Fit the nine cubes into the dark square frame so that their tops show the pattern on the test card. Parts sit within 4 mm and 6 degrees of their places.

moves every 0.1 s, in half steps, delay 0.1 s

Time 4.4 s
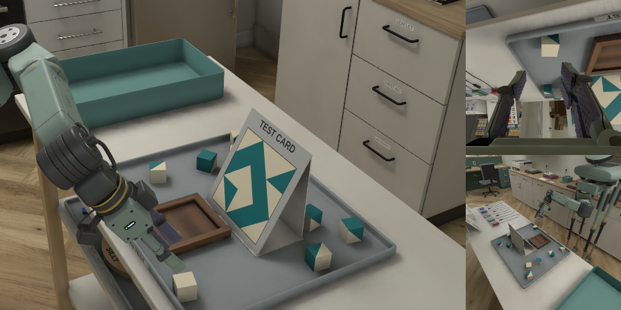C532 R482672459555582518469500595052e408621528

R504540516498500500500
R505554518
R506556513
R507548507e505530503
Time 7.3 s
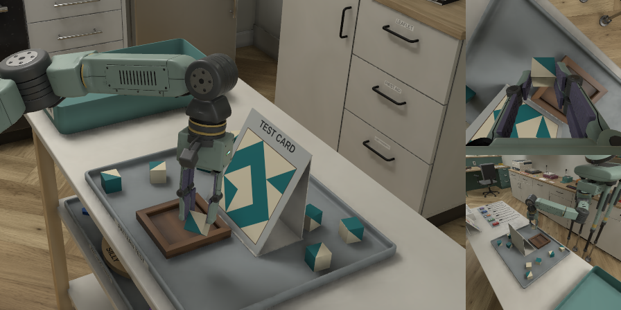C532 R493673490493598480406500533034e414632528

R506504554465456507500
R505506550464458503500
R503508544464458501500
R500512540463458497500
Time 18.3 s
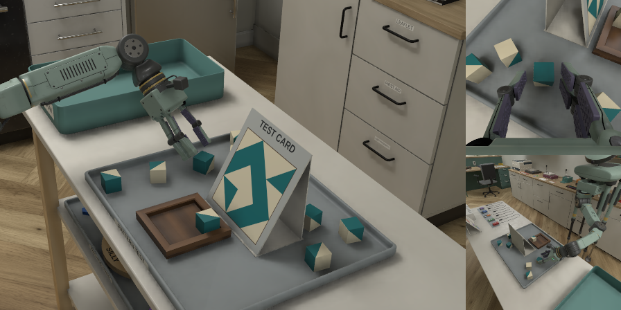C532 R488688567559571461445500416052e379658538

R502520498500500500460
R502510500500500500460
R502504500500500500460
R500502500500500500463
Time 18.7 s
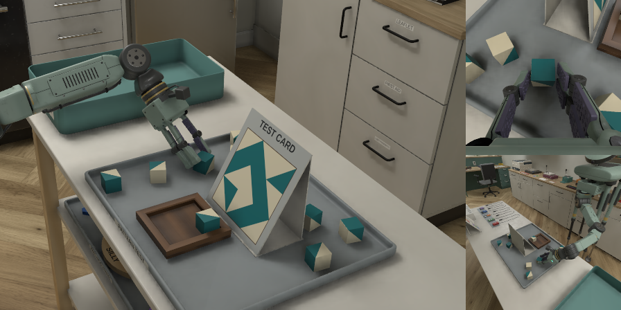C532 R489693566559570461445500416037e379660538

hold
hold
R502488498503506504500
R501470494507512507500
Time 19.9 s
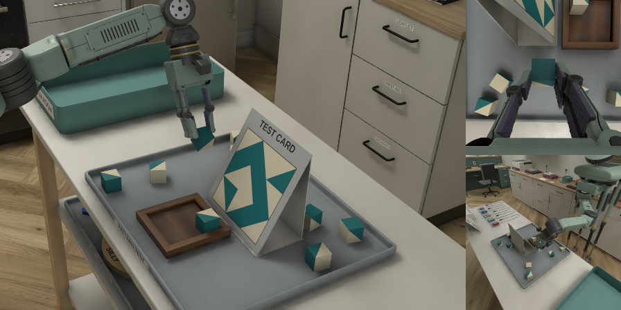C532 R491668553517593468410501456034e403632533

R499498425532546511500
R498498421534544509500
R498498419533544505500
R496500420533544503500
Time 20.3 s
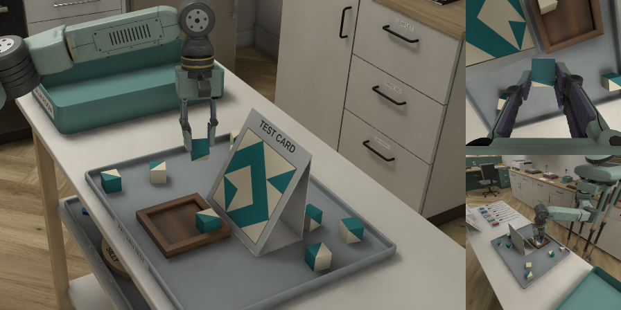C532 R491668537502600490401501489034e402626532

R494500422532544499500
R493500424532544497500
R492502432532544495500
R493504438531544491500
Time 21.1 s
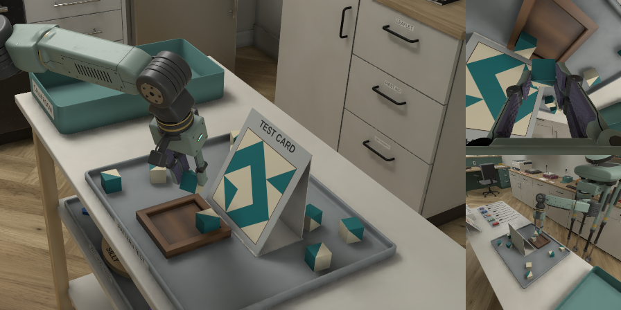C532 R488670510519593533413500550034e396618532

R491528467525544478500
R490528473523544476500
R491526481519538479500
R492524485513530482500
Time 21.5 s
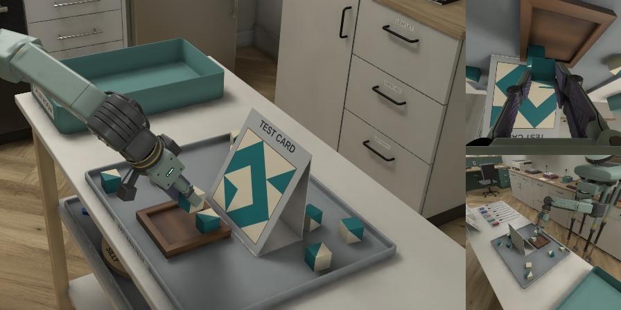C532 R486675502545580540434500575034e388619535

R494516489508522487500
R497512492505514491500
hold
hold
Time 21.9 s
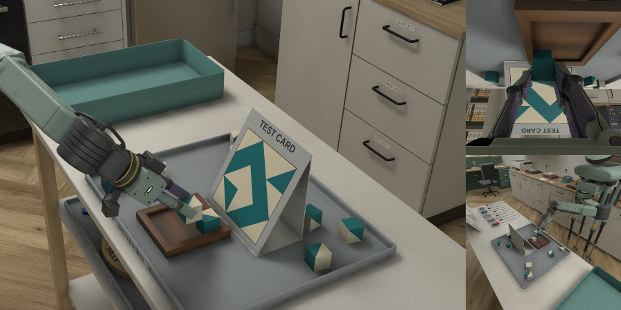C532 R484679500560571536449500586034e380623537

R500500500500500500500
hold
hold
R500506500
R498512500
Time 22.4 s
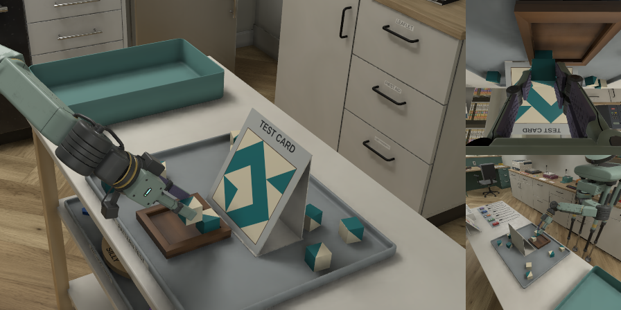C532 R484680499561571536449500586034e380624537

R500518500e499518506
R502524502
R502526502
R502522502
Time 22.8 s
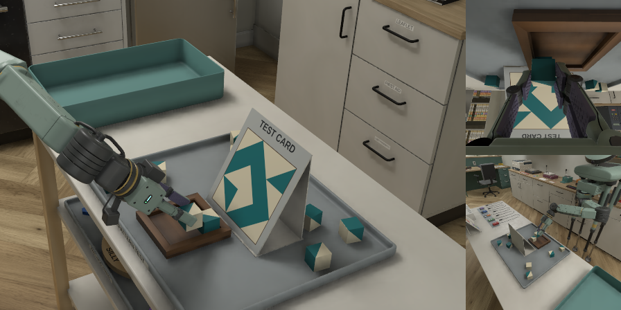C532 R485685500561571536449500586034e381627538

R502518500
R502514500
R500512500
R498512500
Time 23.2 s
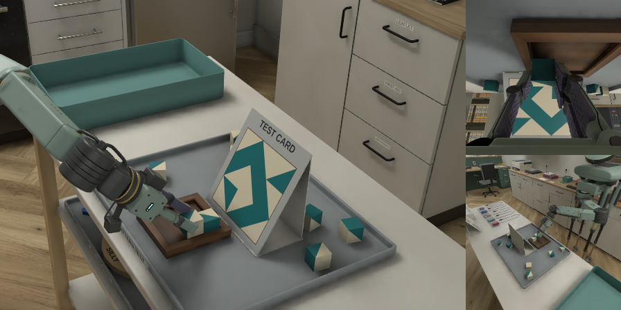C532 R485688500561571536449500586034e382629538

R498512500
R500508500
R502504500
hold
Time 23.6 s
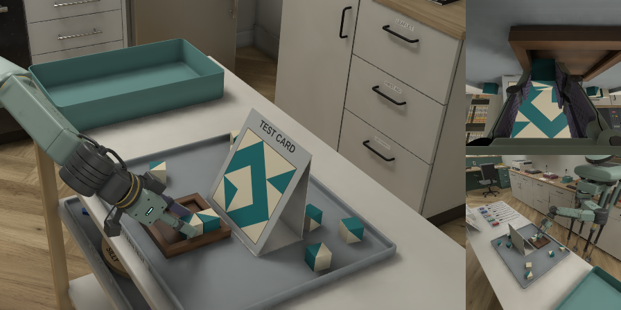C532 R485690500561571536449500586034e382630538

hold
hold
R500500500500502500518
hold
hold
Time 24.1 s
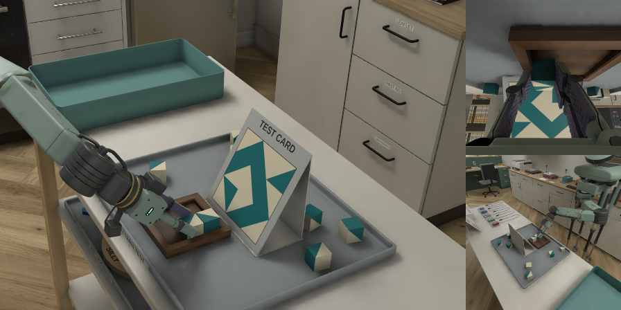C532 R485690500561571535450500587040e382630538

hold
hold
hold
R500494500
R500482500
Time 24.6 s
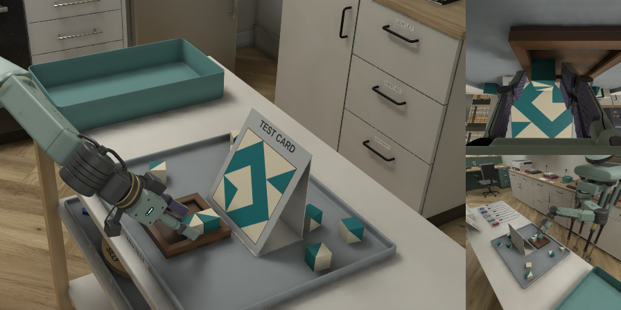C532 R485690500561571535450500587052e382630538

R498464500500498500500
R500448502498498500500
R503438504497492505500
R503438510494482511500
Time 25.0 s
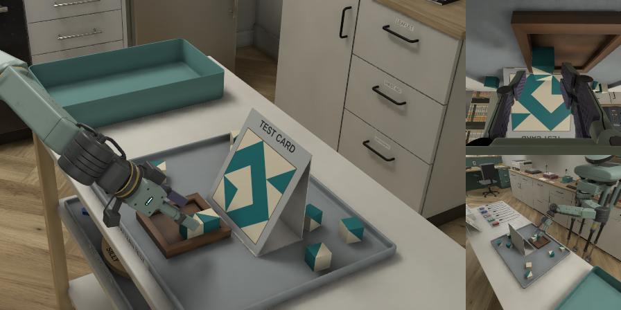C532 R485681500560572536448500586052e381623537

R504444516488470516500e536464485
R505458521483460521500
R506474527477456524500
R505488536475454522500
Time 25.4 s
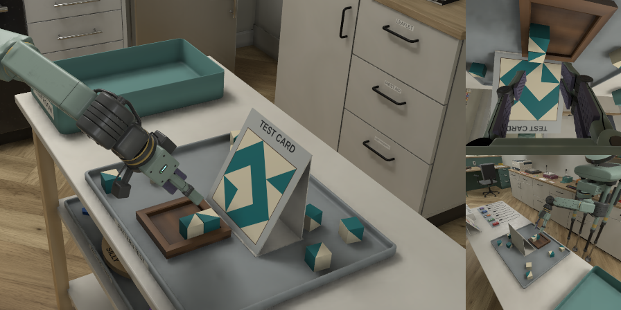C532 R486671503544580540432501574052e387618534

R505494546475454520500
R504498554472454518500
R505498562472454514500
R504498566471454510500
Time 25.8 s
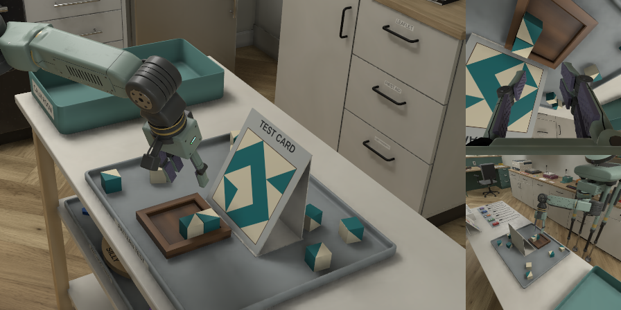C532 R487669513517593533411500546052e395617532

R503498574469454509500
R506500578469454507500
R508500584468454505500
R510500583470454500500
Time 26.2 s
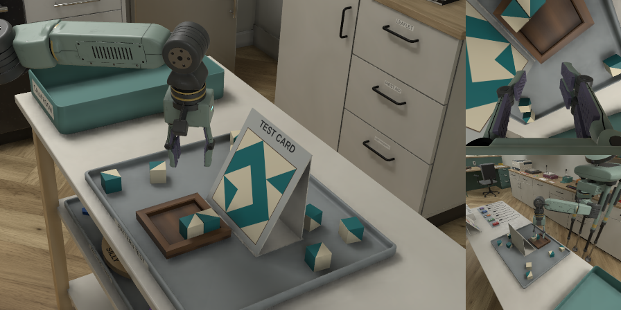C532 R488669530501600510400500508052e399622532

R515500585471454496500
R518502580471454494500
R519502574471454492500
R522502567470454488500
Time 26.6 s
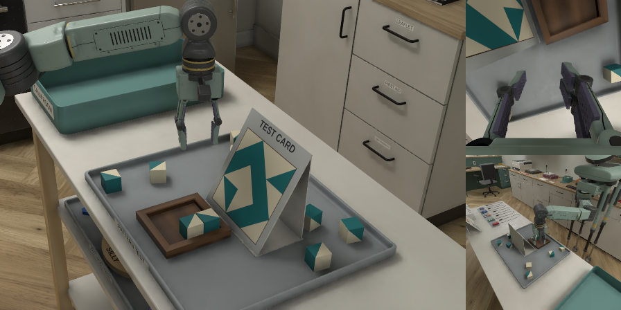C532 R491669546502599489402500478052e403626532

R523500561472454486500
R522502553473452484500
R521504547475452479500
R519504546476452477500
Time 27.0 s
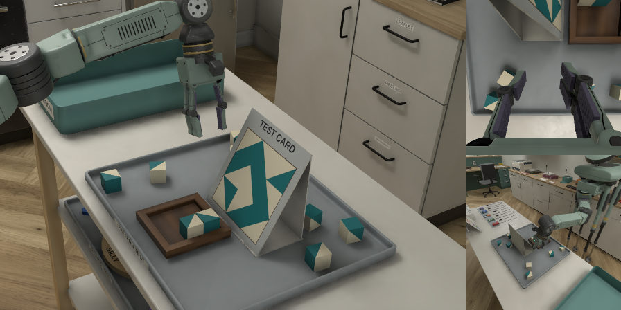C532 R495669559518594470416499446052e410631530

R518508538478454477500
R517514532480454475500
R514520528482454472500
R511524523483452470500
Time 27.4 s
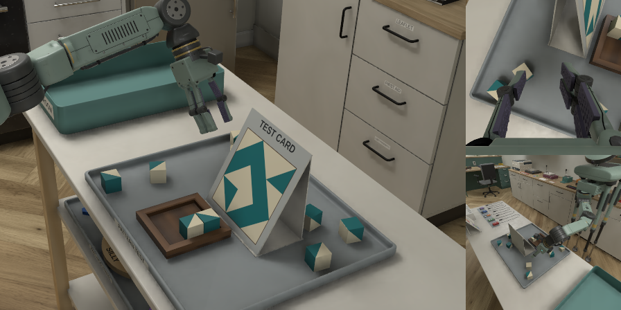C532 R499671567545583466440500420052e402638534

R509526517487454470500
R508528513489454469500
R505528507491458469500
R505526503494464473500
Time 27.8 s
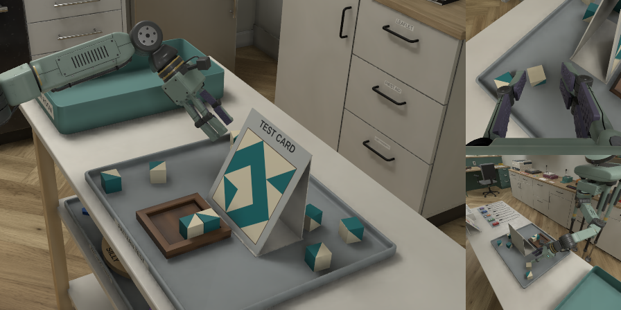C532 R502678572574565481475500403052e377656539

R504518501497474480500
R502514502500482486500
R500510500501490492500
R500504500
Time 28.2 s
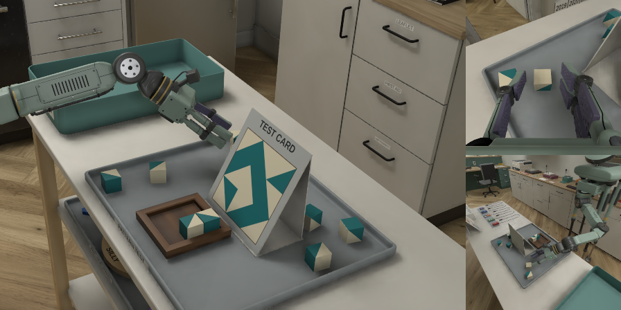C532 R502681572584554494492500400052e370662538

hold
hold
hold
R504510499
R506522499
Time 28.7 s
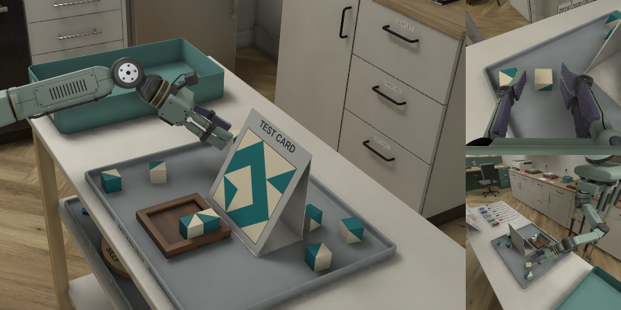C532 R502682572585553495494500400052e369663538

R510534499
R512538498500498500500
R510538499
R508530501500500500460
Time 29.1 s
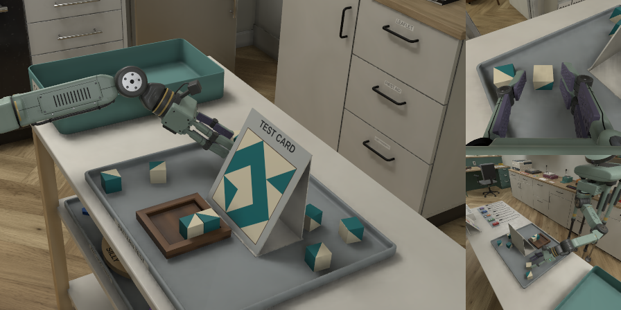C532 R504688572585553495494500400052e371666537

R504518501500500500460
R502512500500500500460
R502506500500500500460
R502500500500500500460
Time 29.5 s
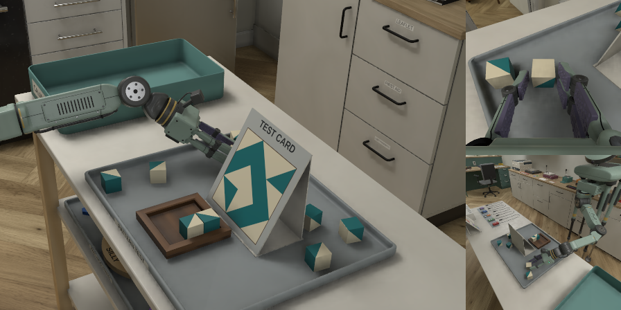C532 R506693572585553495494500400040e372668537

hold
hold
hold
R498486498500506502500
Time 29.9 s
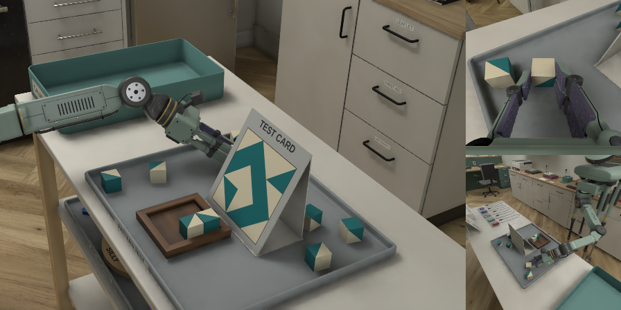C532 R506693572585553495494500400034e372668537

R495470497501514508500
R493452495502524516500
R491440493503534522500
R488436488506542527500
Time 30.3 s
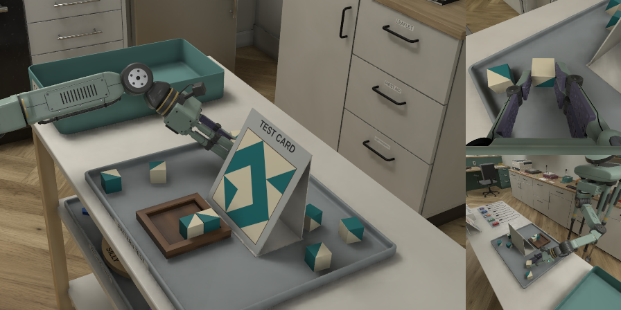C532 R505687572581558488484501401034e376663538

R485440480510548529500
R480454473512550527500
R475472467514550526500
R470488462518548526500
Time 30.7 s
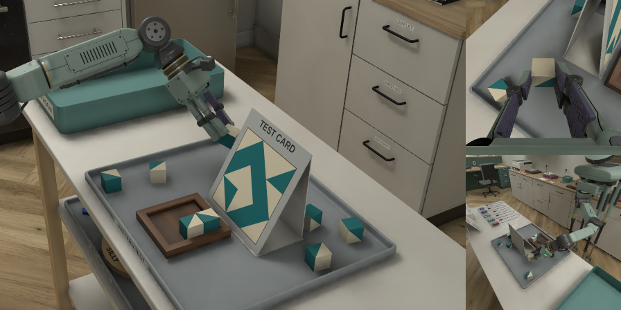C532 R501674567557575466448501414034e394644537

R467494454520548525500
R464498447522548523500
R463498439523550521500
R461500431525548519500
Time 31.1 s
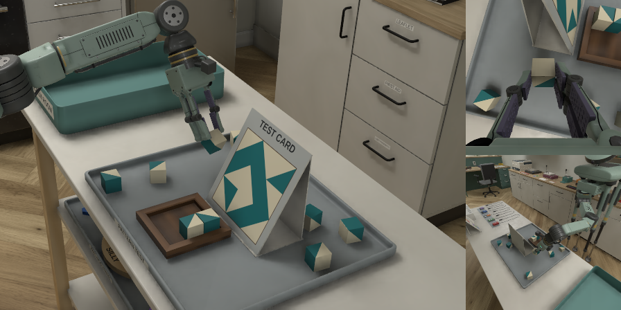C532 R494673558533587463424501435034e398638535

R463500425525548517500
R466500418526548514500
R469500414528548512500
R475500415527548508500
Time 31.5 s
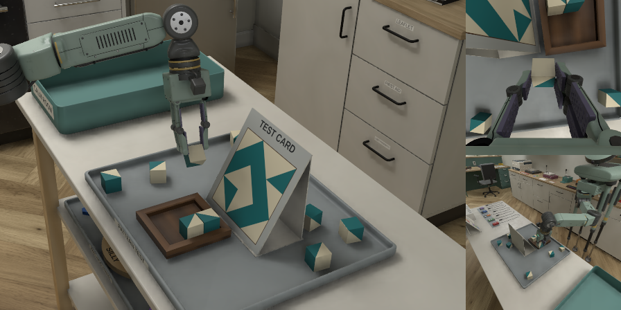C532 R486672540508597476404501470034e394631536

R481500416529550506500
R486500421529550502500
R489500425528548500500
R489500429528548496500
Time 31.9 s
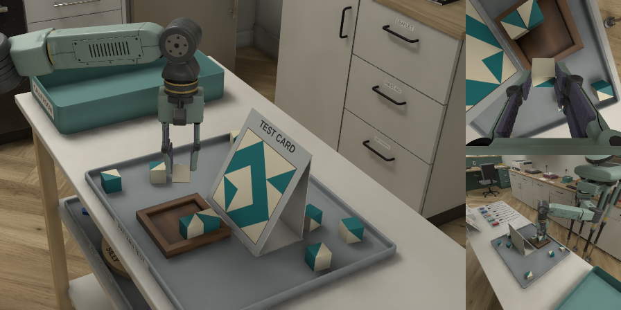C532 R482672524500600494400500503034e394627535

R490500433527548494500
R491502439527548492500
R492506445527548488500e492496501
R493510451524548486500
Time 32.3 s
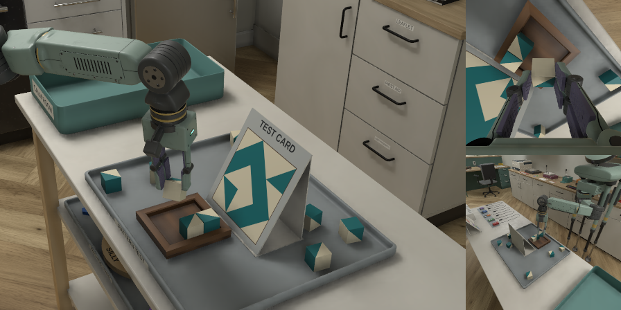C532 R480672509506599515408500538034e393622534

R492512457524546484500
R492514463522546483500
R491516469519546481500
R493516477515542482500
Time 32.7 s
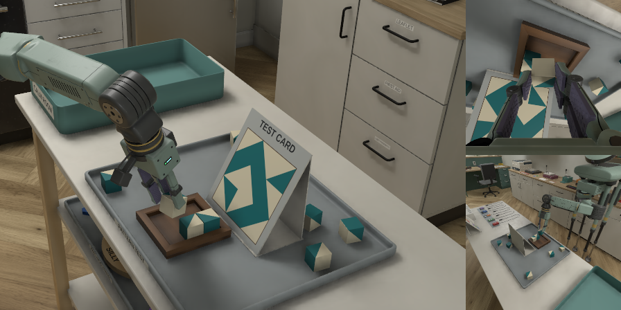C532 R478675500526593528427500568034e389623535

R493514483512534484500
R496510488508524489500
R499506492505514491500
R499502496501506496500
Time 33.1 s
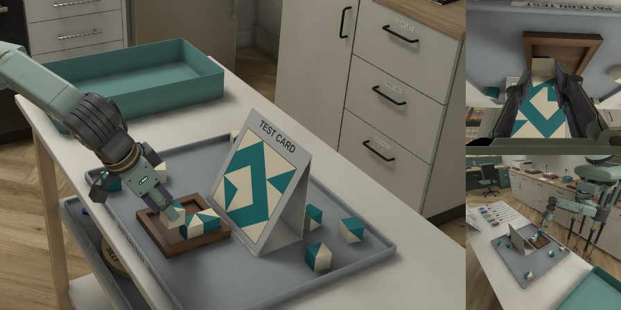C532 R477678495545585527448500585034e381626538

hold
hold
R500506502
R502512502
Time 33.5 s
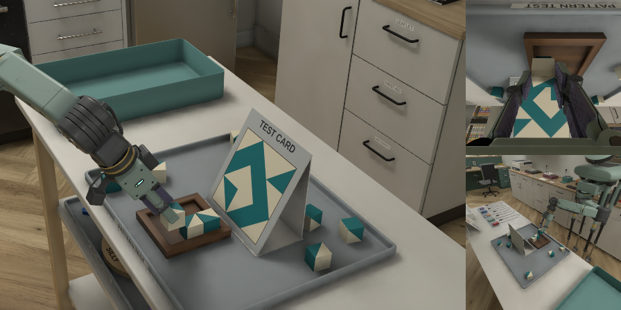C532 R477678495546585527449500586034e380627538

R502520502
R502524500
R502524500
R502522502
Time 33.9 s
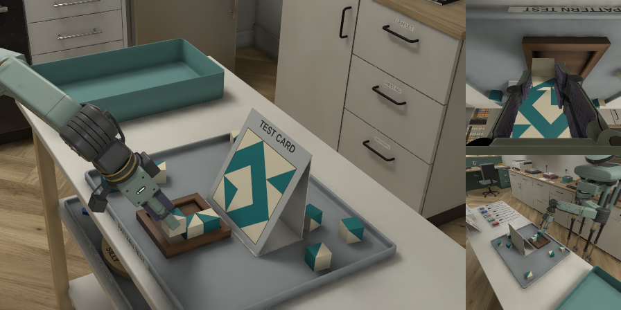C532 R477683495546585527449500586034e381628538

R502518502
R500514502
R500514500
R500512500
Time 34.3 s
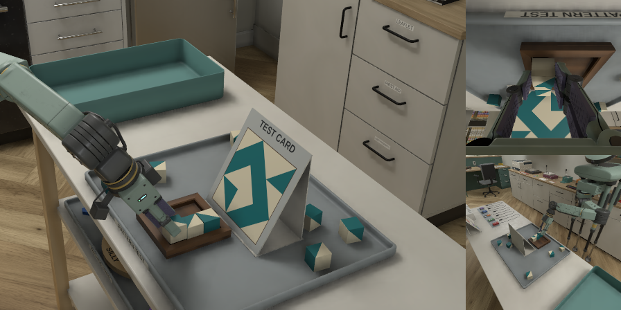C532 R478686496546585527449500586034e381630538

R500510500
R500508500
hold
R500502500
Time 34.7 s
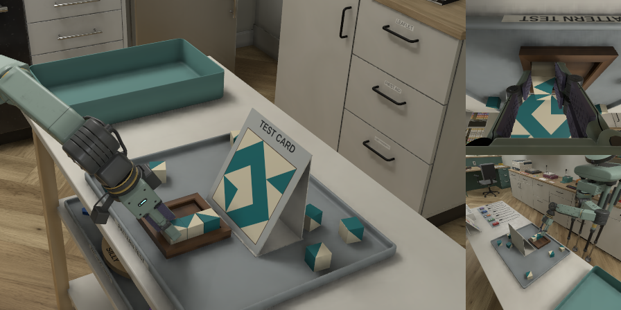C532 R478689496546585527449500586034e381631538

hold
hold
R500500500500500502518
hold
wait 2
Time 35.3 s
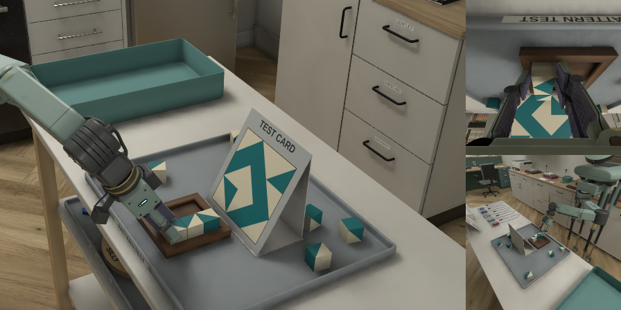C532 R478689496545585527449500586042e382631538

hold
hold
R500494500
R500486500
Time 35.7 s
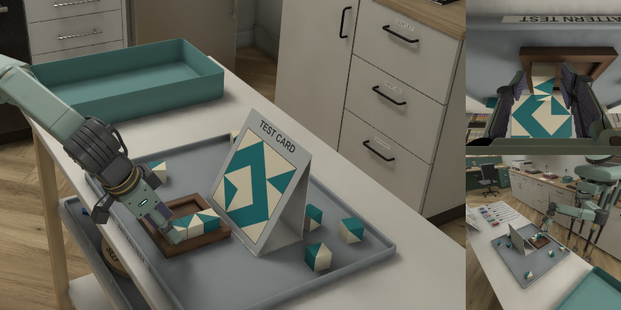C532 R478688496545585527449500586052e382631538

R500472502498494502500
R501460506497486505500e512482496
R503454510493474509500
R506458515488462514500
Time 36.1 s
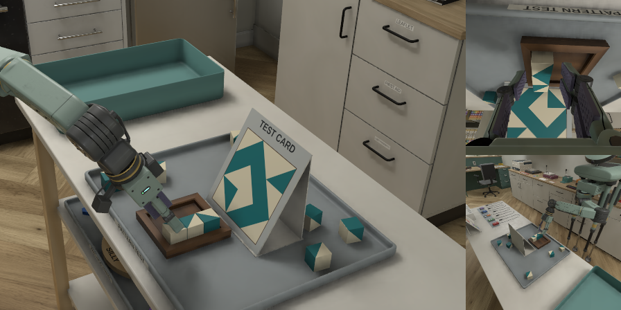C532 R478682497541587528443500582052e383628538

R507468519486452516500
R508482525484448516500
R507494533482448513500
R506498542479448511500
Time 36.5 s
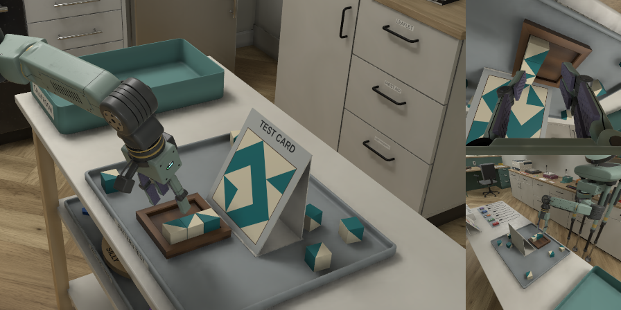C532 R479676501520594529418500557052e392623535

R505500548479448509500
R508500555479448509500
R510500565479448505500
R511500571478450503500
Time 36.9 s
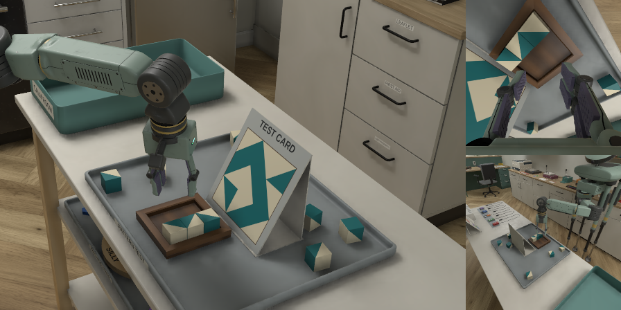C532 R481676512504598518402500521052e395624534

R514498581478448501500
R521500590477448497500
R525500597479448495500
R527500601479448493500
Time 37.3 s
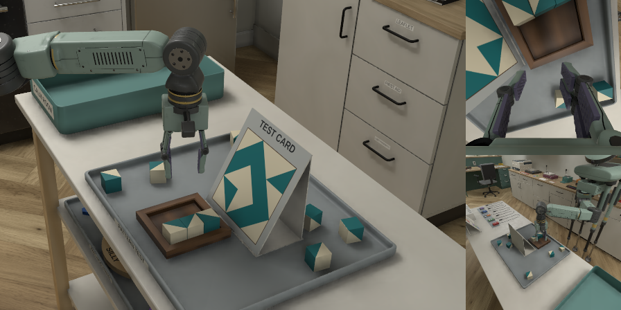C532 R485675531500600500402500482052e395628535

R531500599480448491500
R534502594480448489500
R536502592482448487500
R536502590486450486500
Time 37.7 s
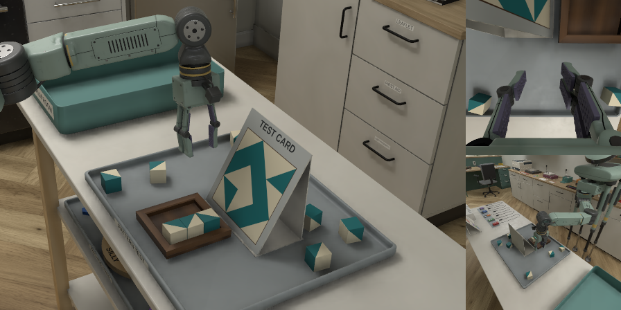C532 R491676552509598485417499445052e401632534

R535500586487448484500
R534500580487448482500
R531502572489446479500
R530504564491448479500
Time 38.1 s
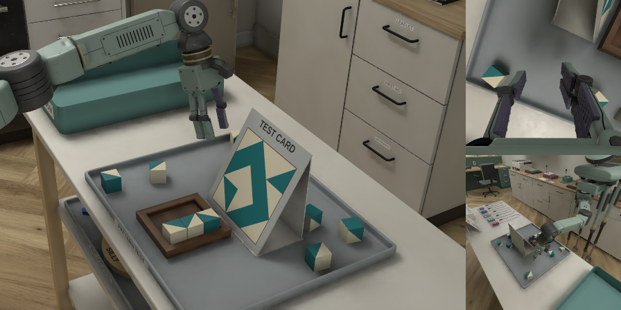C532 R499676570527594480444499417052e409634531

R527506559493448477500
R526510551496448476500
R521514543498446476500
R517514536498446476500
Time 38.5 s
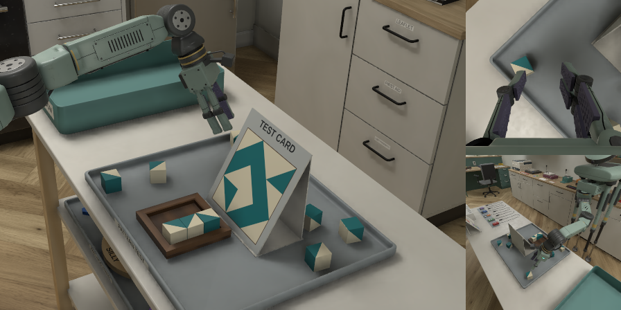C532 R504678582548587490480499402052e406638532

R514512526500452476500
R513512518503460479500
R510510513502470486500
R507508507502480490500e478518503
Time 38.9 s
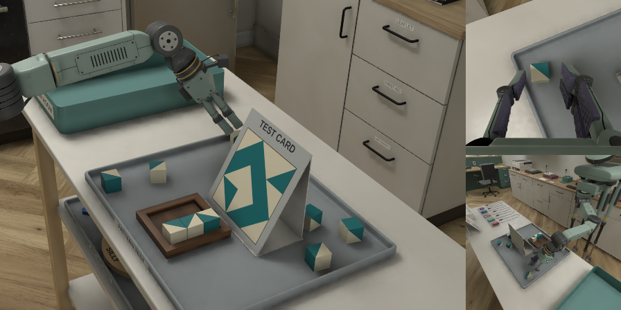C532 R507681587561578510516500401052e391644537

R503504504501490494500
hold
hold
R502500498502500500500
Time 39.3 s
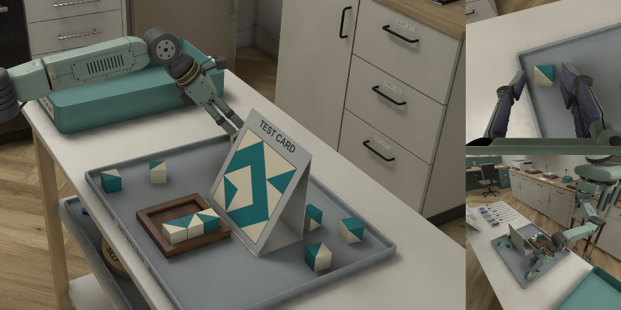C532 R507682588563577513521499402052e390646538

hold
R500500500500500500500
R502508502
R504520501
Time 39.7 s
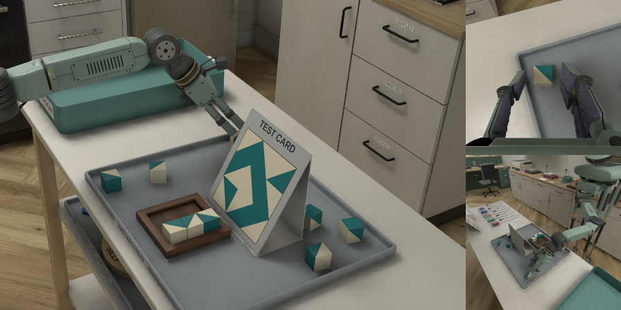C532 R507682588563577513521500402052e389646538

R508532501
R508538501
R506534501500500500460
R505522503500498500460
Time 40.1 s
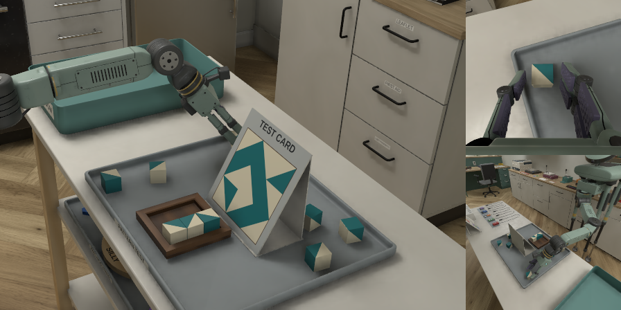C532 R509689588563577513521500402052e391649537

R502512502500498500460
R502504500500500500460
R500502498500500500463
R500500498
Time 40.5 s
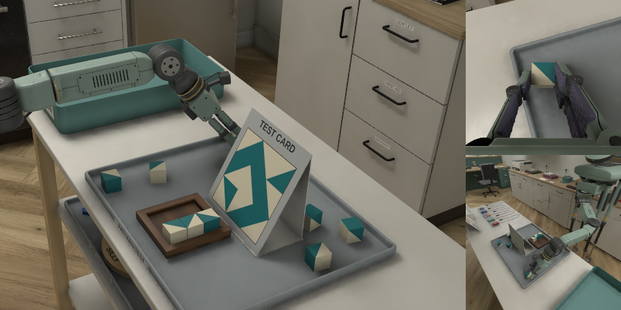C532 R509691588563577514521500402035e392650537

R500500500
hold
hold
R497488492500506500500
R492472485500512500500
